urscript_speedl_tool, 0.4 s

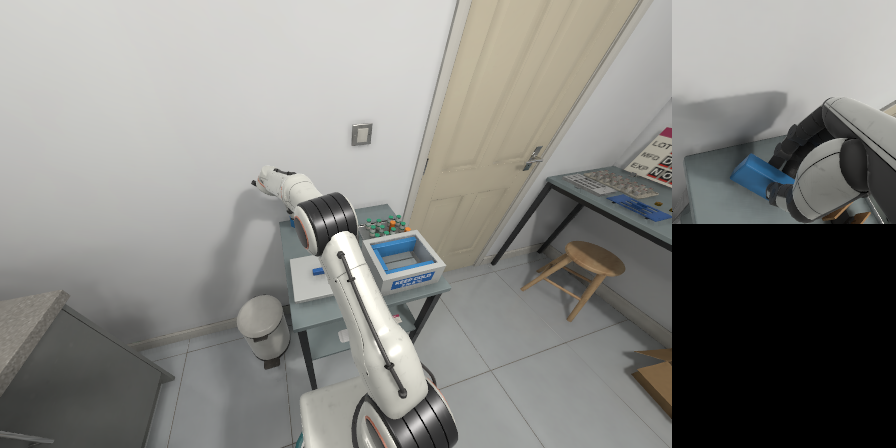R -162 638 786, 0 100 0, 54 0 84, 15, tips 22 46 177, 34 82 179, 9 83 178, -14 57 91, -30 56 82. Base. Camera 709, 0 65 76, 100 0 0

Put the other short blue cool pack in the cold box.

speedl(in_tool([-0.009, 0.002, -0.087, -0.03, 0.00, 0.05]), a=5)
rq_move(255)
set_thumb([0.000, 0.007, -0.004])
set_index([0.000, -0.004, -0.003])
set_middle([0.000, -0.007, -0.002])
set_ring([-0.001, 0.002, -0.012])
set_little([0.001, 0.002, -0.008])
set_base([0.000, 0.000, 0.000])
